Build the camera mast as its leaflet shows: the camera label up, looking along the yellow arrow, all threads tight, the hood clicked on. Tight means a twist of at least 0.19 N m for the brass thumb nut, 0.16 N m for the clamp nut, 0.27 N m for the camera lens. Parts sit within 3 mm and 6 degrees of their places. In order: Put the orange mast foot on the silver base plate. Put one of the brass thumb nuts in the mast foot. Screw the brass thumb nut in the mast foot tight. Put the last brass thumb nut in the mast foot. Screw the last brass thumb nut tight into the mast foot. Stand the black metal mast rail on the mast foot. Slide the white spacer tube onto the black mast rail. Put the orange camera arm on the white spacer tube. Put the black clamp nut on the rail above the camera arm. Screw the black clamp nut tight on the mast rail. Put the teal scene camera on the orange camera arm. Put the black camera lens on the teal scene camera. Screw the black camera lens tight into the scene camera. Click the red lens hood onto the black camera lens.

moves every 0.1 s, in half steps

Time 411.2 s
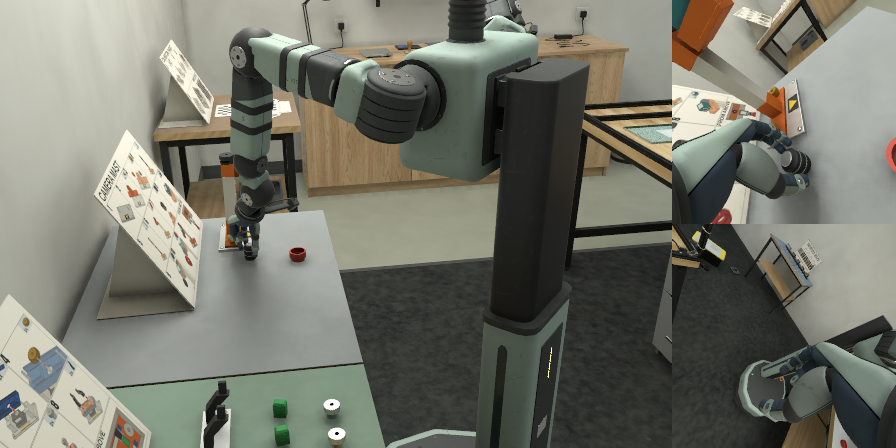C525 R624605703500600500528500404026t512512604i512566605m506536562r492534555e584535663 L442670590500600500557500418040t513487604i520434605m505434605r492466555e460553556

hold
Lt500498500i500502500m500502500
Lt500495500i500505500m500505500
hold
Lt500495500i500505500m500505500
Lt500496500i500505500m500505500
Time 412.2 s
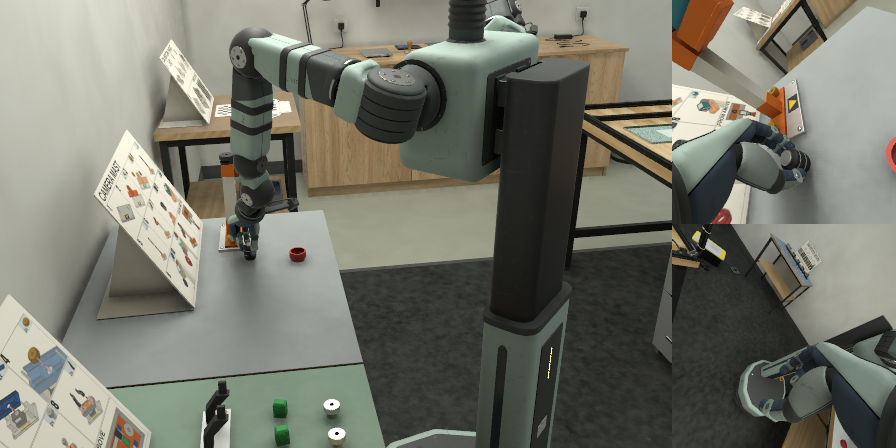C525 R624605703500600500528500404026t512512604i512566605m506536562r492534555e584535663 L442670590500600500557500418023t513480605i520444606m505445606r492466555e460553556

Lt500497499i499502499m500501499
Lt500491498i499504499m500502499r500500498
Lt501485497i499506499m500503498
Lt501489498i500505499r500500497
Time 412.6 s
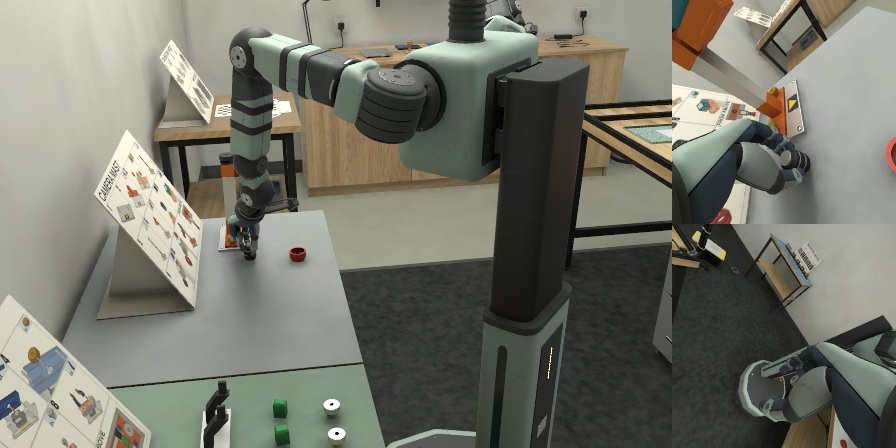C525 R624605703500600500528500404026t512512604i512566605m506536562r492534555e584535663 L442670590500600500557500418022t513479604i520444606m505445605r492466554e460553556

Li499506499
Li499506498m500505498r500500498
Lr500500498
Lt501490497r500500498
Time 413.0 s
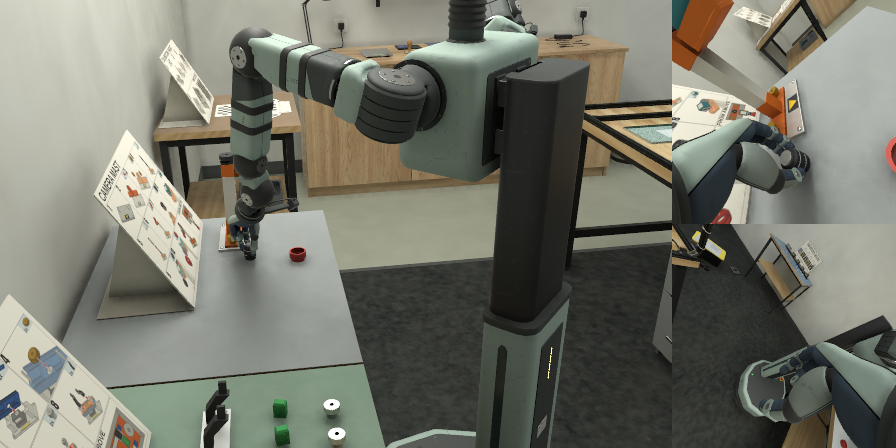C525 R624605703500600500528500404026t512512604i512566605m506536562r492534555e584535663 L442670590500600500557500418022t513479604i520444605m505445605r492466551e460553556

R499494494i500501500 L502494496t501489497i499506498r500500498
R491470489500498504500 L507468495500500498500r500500498
R476446483503494512500 L520442496501500492500t501488497r500500498
R445454462507488525500 L547428492504498479500i499507498r500499498
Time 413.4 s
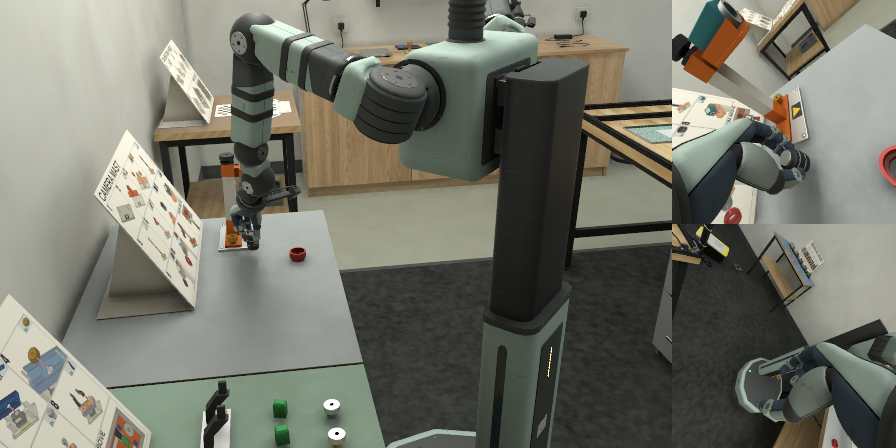C525 R620598701494600501531503405027t512512604i512567605m506536562r492534555e583530660 L446662590505600501557498418022t513479604i520444605m505445605r492466549e461547555

R415480442510480537500 L575426487506496467500
R401502433511476543500 L595436489509496459500t501487497m500506498r500499499
R404518437509478543500 L600454492509496455500t501486496i499508498r500499499
R424520455508482533500 L576468499505496461500
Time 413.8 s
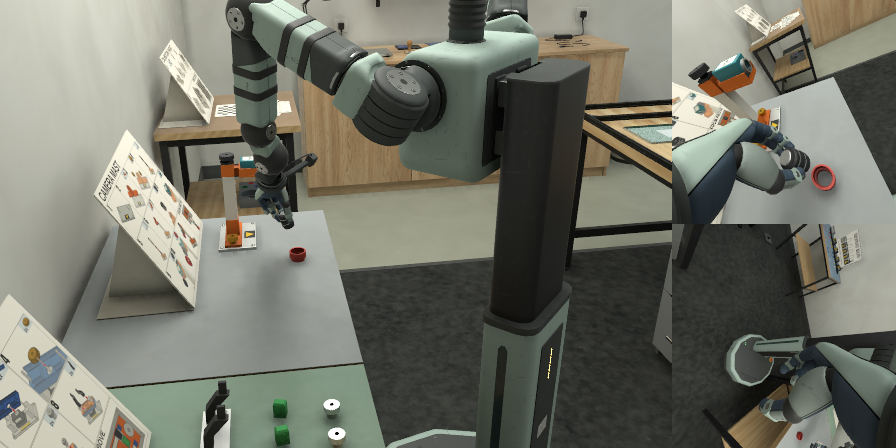C525 R598599687463593505542522412027t512512604i512567605m506536562r492534555e592513646 L466649589534594508558485420021t513479604i520444605m505445605r492465547e462535547

R448516472505488524500 L549478508505496471500r500499499
R459514477502490520500e530492482 L537484510505498475500
R461512476504490518500e506486481 L535484508505498475500
R458510471506490517500e492484481 L537480506505498473500
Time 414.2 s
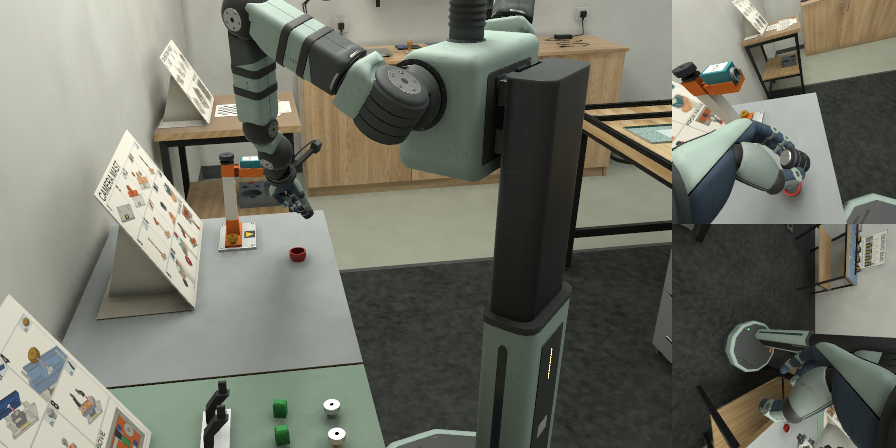C525 R588603683450586504545531416027t512512604i512567605m506536562r492534555e598510641 L476645592551585512556477420021t513478604i520444605m505445605r492464547e460534544

R439516457507486527500e490488485 L544474517508496463500
R417524445508482537500e495492493 L552466534510494450500
R404530441509478543500e490498503 L550462550510494444500
R398534441512476547500e476506515 L540460564511494440500
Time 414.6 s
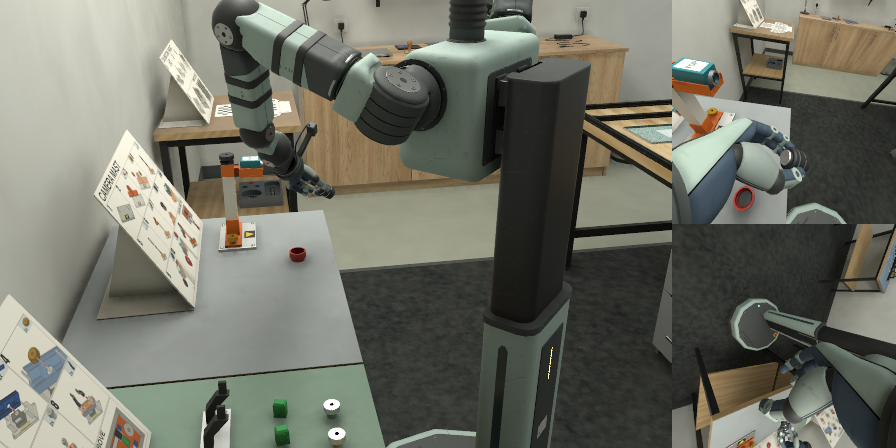C525 R569608671428569500546549426027t512512604i512567605m506536562r492534555e596508639 L487637601578560520548463421021t513478604i520444605m505445605r492464547e457538541

R396534442512476547500e457514527 L525460576511494440500
R394534440512476547500e440524539 L510460587511494440500
R394534440510476547500e441534545 L495462597511494442500
R396534440509476545500e463544549 L486464602510494446500
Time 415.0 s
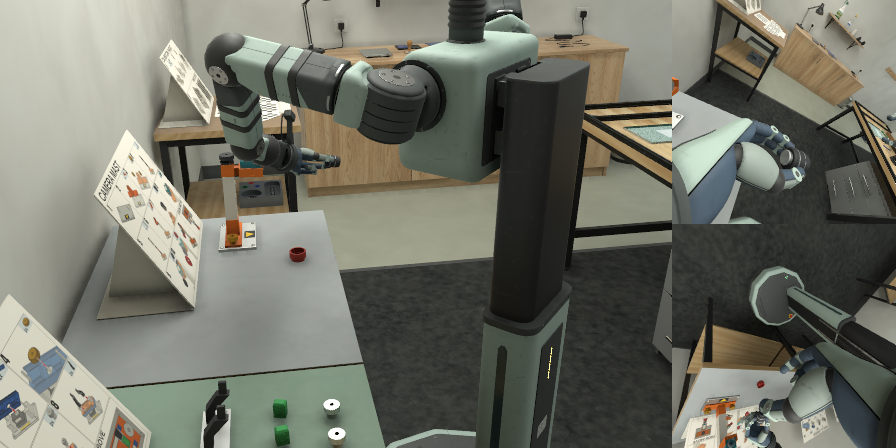C525 R545615659409541490537568437027t512512604i512567605m506536562r492534555e585513646 L488628622595519527533452419021t513478604i520444605m505445605r492464547e452553542

R396536440512476547500e480552553 L494470587509494457500
R396534440512478547500 L511478563507494471500
R396534440511478543500e485574558 L518488534504496485500
R394530442511478541500 L520494512
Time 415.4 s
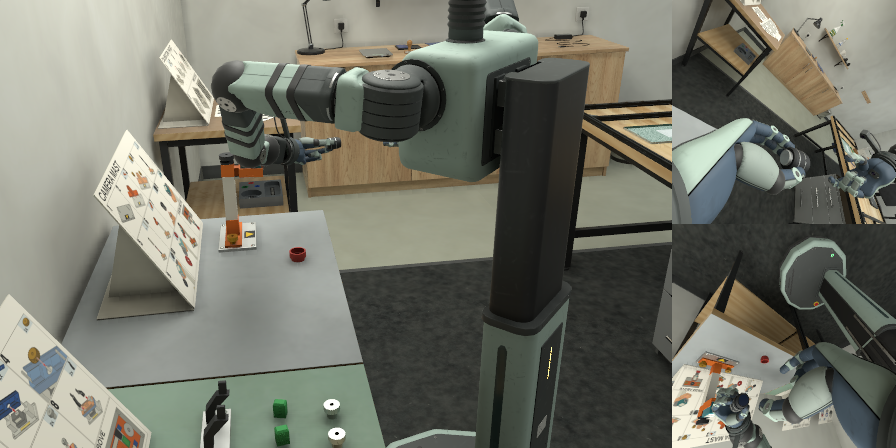C525 R522621646403510476522582448027t512512604i512567605m506536562r492534555e581525657 L490624634595500530526449418021t513478604i520444605m505445605r492464547e452566546

R408522454509484529500 L514498502
R430514466506492517500 L510500499500500500500
R455508477503496508500 L508500499
R475502489 L508498499
